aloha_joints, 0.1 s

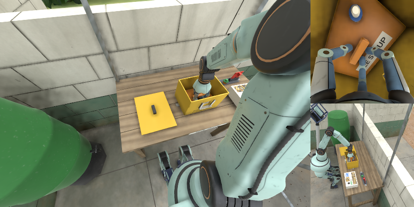R joints 20 11 117 -6 41 164, 361 -173 62, -4 -13 -99, -100 -1 4, 30, tips 0 -35 146, 15 9 146, -15 9 146. Torso joints 146. Base. Camera 51 192 602, 52 -14 -84, -25 -97 0
[0.353, 0.192, 2.041, -0.106, 0.711, 2.858, 0.21, 0.000, -0.035, 0.146, 0.015, 0.009, 0.146, -0.015, 0.009, 0.146, 0.146, 0.000, 0.000, 0.000]

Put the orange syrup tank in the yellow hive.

[0.357, 0.154, 2.024, -0.099, 0.768, 2.845, 0.39, 0.000, -0.042, 0.147, 0.027, 0.015, 0.146, -0.028, 0.015, 0.147, 0.146, 0.000, 0.000, 0.000]
